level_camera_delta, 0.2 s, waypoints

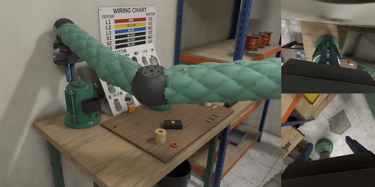R 900 163 1300, 0 100 0, 96 0 29, 110. L -301 321 945, 0 100 0, 79 0 61, 9. Base. Camera 1296, 0 38 93, 100 0 0

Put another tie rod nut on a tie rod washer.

R500500500500500500500 L500502500499510500507 B500500500
